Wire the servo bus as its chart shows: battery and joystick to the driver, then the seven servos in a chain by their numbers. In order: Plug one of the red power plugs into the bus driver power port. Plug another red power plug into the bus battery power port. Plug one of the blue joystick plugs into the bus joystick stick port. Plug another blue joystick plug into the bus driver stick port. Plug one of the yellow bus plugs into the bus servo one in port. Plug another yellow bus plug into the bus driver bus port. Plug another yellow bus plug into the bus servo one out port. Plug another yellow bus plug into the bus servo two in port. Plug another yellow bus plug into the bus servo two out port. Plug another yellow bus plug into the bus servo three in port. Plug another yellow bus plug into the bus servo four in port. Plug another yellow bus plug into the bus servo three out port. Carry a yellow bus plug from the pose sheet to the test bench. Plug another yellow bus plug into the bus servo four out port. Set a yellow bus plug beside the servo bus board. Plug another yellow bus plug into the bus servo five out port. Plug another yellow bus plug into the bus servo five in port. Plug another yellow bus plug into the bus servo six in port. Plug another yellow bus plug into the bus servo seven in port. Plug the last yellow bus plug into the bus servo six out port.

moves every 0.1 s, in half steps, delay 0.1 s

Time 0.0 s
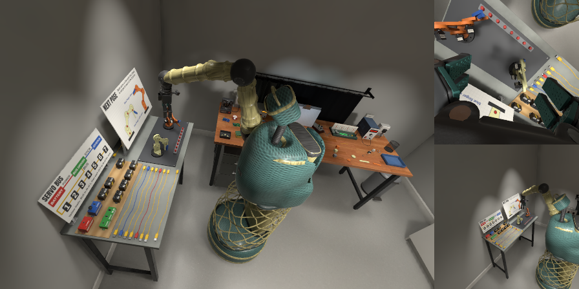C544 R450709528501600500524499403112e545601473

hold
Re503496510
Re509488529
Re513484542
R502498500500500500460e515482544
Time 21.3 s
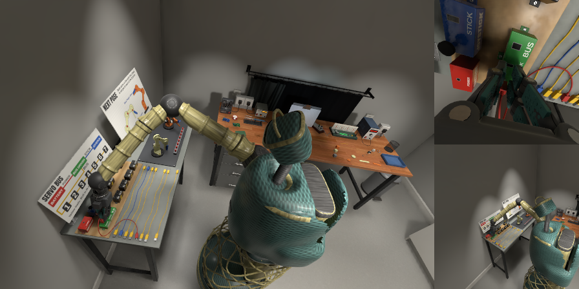C544 R394769377497597474600500491013e467654467

R500508500500500500500
R500510500
R500510500
R500500500500500500500
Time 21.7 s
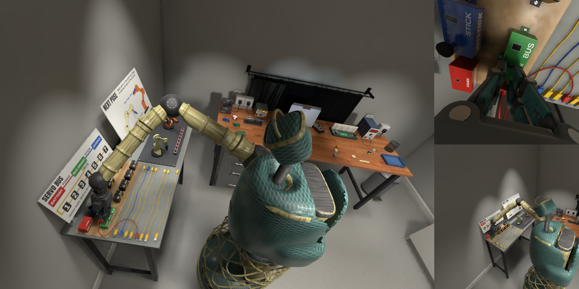C544 R394770378497596474600501491013e467655468

hold
hold
hold
hold
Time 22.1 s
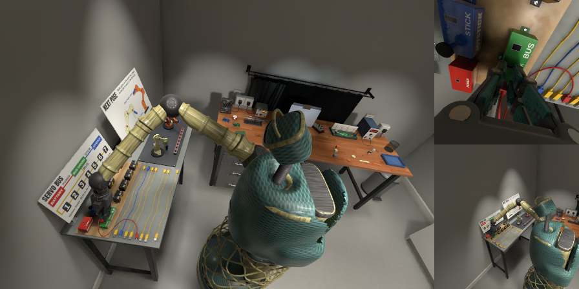C544 R394770378497596474600500491013e467655468

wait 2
R500504500
R500508500
R500512500
R500518500502500498500
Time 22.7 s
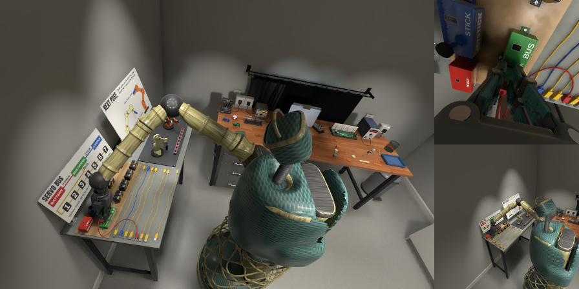C544 R394770378497596473600501491013e467655468

R500522500
R500524500
R500524500
R500502500500500500500
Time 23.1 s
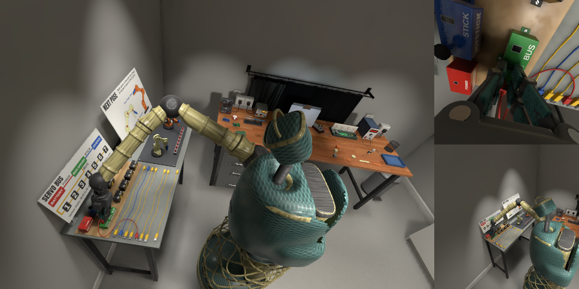C544 R394772378497596474600500491013e466656468

hold
hold
hold
hold
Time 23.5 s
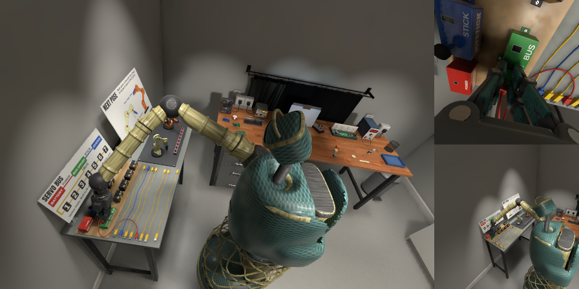C544 R394772378497596474600500491013e466655467

hold
R500502500502500500500
hold
hold
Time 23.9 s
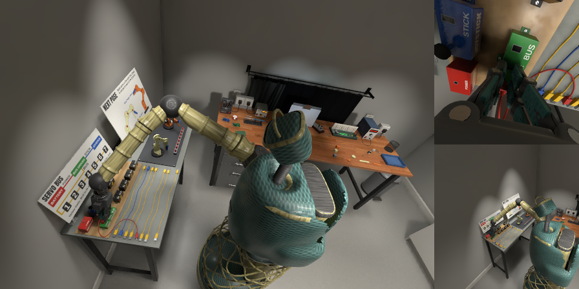C544 R394772377497597474600500491013e466655467

R500504500500500500510
R500504500500500500508
hold
hold
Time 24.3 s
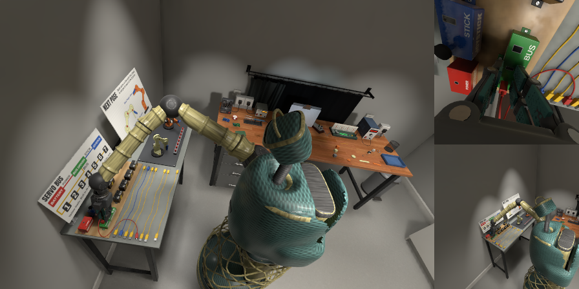C544 R394772378497597474600500491022e466655467

R502500500
R504480502
R502452504500502500500
R501408508500506500500
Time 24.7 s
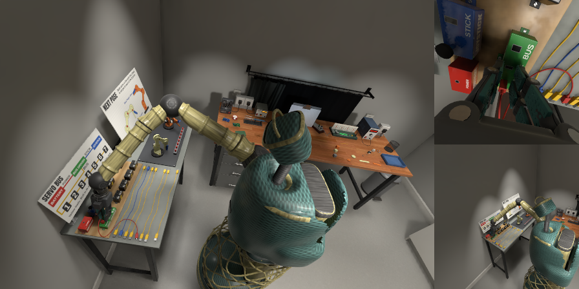C544 R394769378497597474600500491021e467654467

R501382510500512500500e536436520
R501392508500528500500
R502426504500544498500
R498462502500556498500
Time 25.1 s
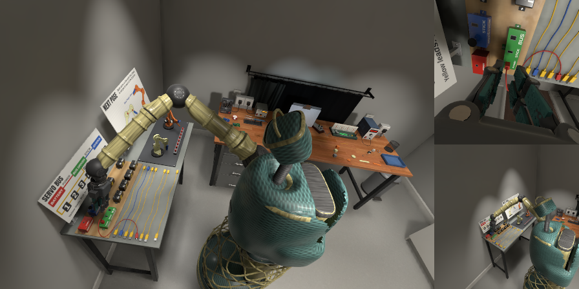C544 R394747380493596475597501476021e474641470

R498488498500564500500
R500498500502566500500e523440436
R500498500502568500500
R500500502500568500500
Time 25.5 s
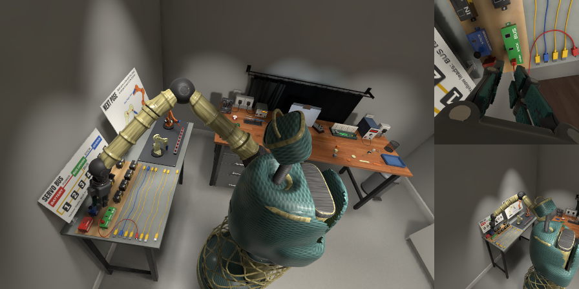C544 R394744380483597481575500434021e480627460

R500498500500568500497
R510498499502566500500
R523498496502566498500
R539498492503568490500e531464407
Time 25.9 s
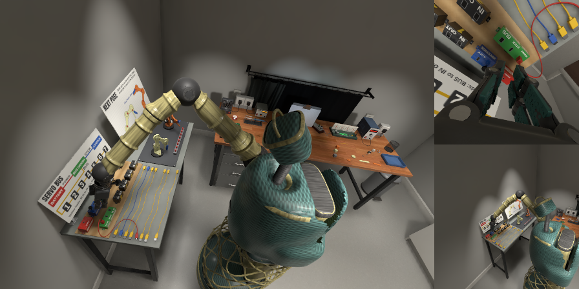C544 R395744380476597491534500406018e486615441

R551500490503568476500e518482430
R557502490499566458500e493510473
R560502489493566441500e468534517
R562502487484566430500e452552555
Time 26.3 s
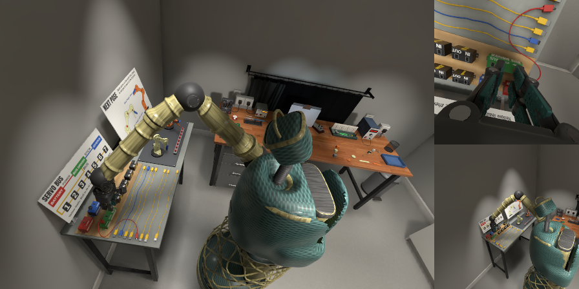C544 R407744378496600500483499401018e490611426

R562500485472566428500
R560498485461566431500
R560498487455564437500
R556510488448562446500
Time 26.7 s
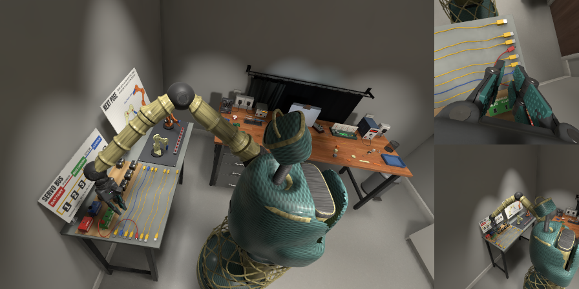C544 R420744375537588470438500422018e480622442

R554522486445562454500
R550538487442560461500e489590650
R547552489439558469500e492590622
R542566489444552478500e490608610
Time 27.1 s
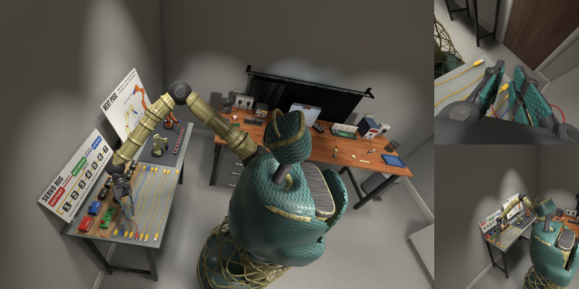C544 R431750372537554424410500456018e476637472

R534576488455542485500
R521578490471528493500
R511576491484514498500
R505562491
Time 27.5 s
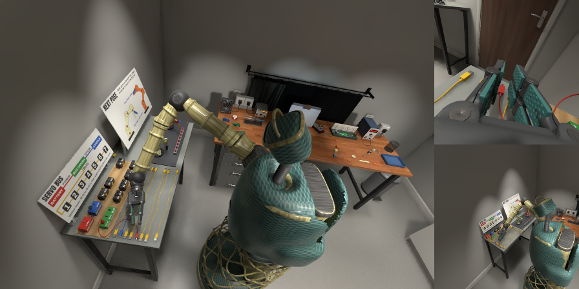C544 R437766370519527406402501481018e474662492

R503544490
R503524494
hold
hold
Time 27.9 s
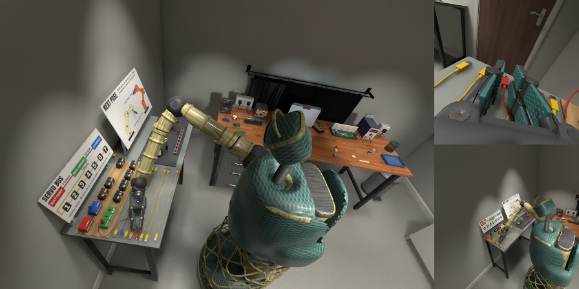C544 R437774368518526405402501482018e471672492

R500500500
hold
R500502498
R501504494
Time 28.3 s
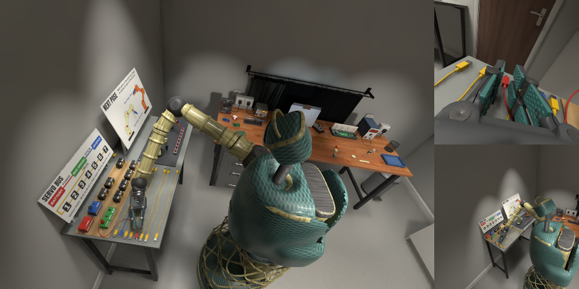C544 R437774368518526405402500482018e471673493

R501508488500498500500
R502510484
R500510484500498500500
R495506489
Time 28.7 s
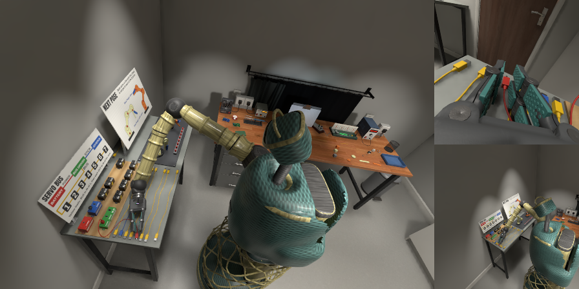C544 R438776366519526405402501481018e470674491

R495502491
R499500490
R501500488
R502502486
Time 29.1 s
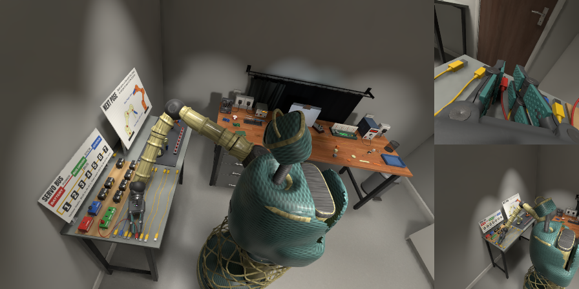C544 R437777364519526405402501480018e468675489

R504502486
R503502488
hold
hold
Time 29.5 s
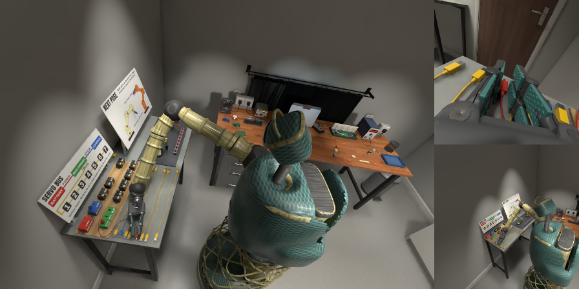C544 R437777361519526405402501480018e468676487

R500500500500500502482
hold
hold
hold
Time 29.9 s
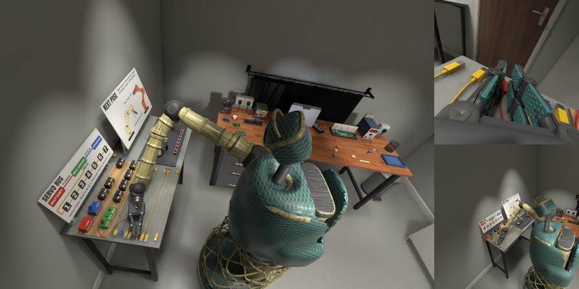C544 R437777361519526405402500480013e468676487

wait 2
R500482500
R498460500502500500500
R490428499506500501500
R476402497510502501500
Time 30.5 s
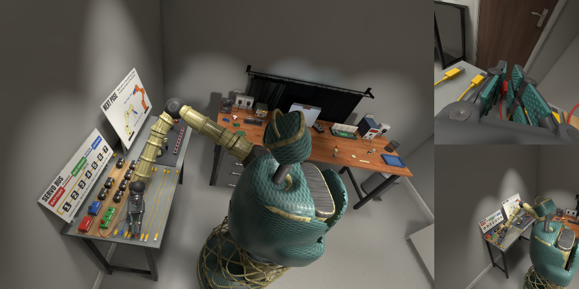C544 R437772361519527405402500481013e469673488

R446386496524504503500e532392487
R416384497536506506500e533390476
R392396498544508507500e527370423
R384414495547508507500e521374386
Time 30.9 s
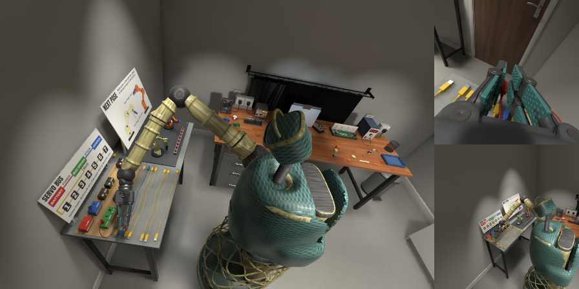C544 R423748361514545412401500484013e475651485

R382446491551508508500e507414382
R380476495554510506500e493454384
R375494498552512506500e481484385
R377504498552512506500e473508384
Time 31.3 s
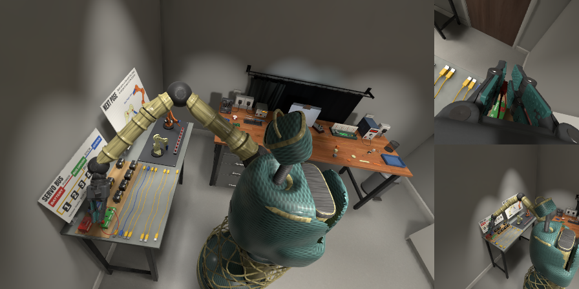C544 R398738360507575434400501490013e476632461

R392506496554510504500e477510365
R408506496554510504500
R442504498554510504500
R474506499554510502500
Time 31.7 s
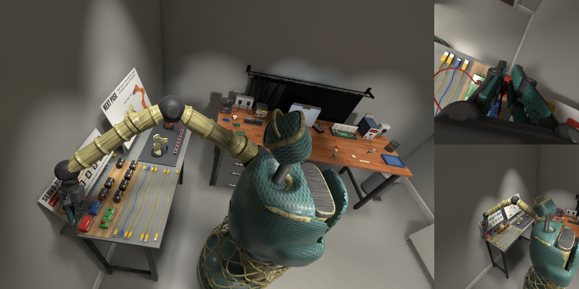C544 R376739360502594466400501498013e472634434

R492510501554510500500
R500522502555508498500
R502546502551508498500e497548399
R502568500545508497500e483568434
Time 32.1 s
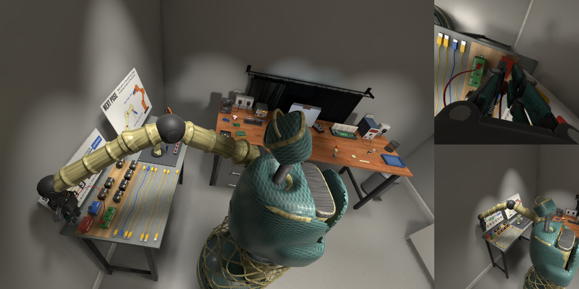C544 R374741361501600503400500506013e475636404

R502582502532504498500e471572469
R504582502520502498500e470564497
R504566500e477546505
R502542500e488528503
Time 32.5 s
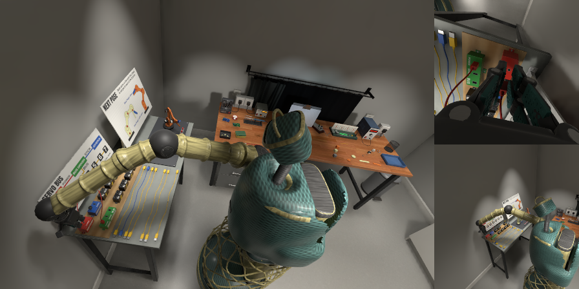C544 R374757361502597524400500510013e470649397

R502518500
hold
hold
R500500500
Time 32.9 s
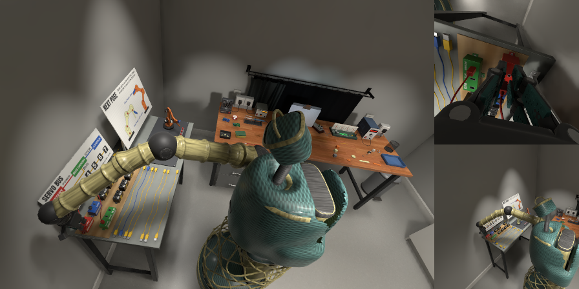C544 R374761361502597524400500509013e469653397

hold
hold
hold
hold
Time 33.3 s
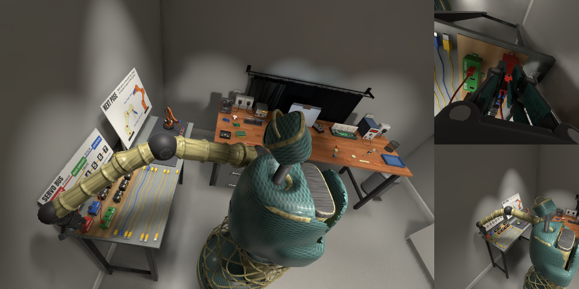C544 R374761361502597524400500509013e469653397

R498504500
R496508502
R494510501
R494508501
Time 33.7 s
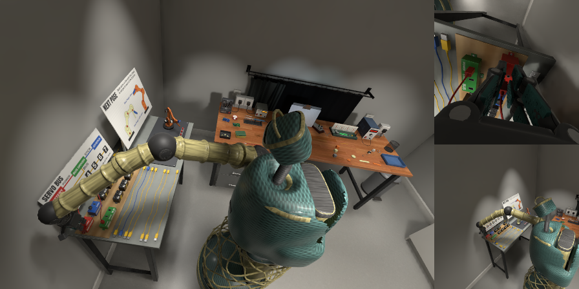C544 R373762361502597524400500509013e468654397

R496508502
R496508504
R494510503
R494510501
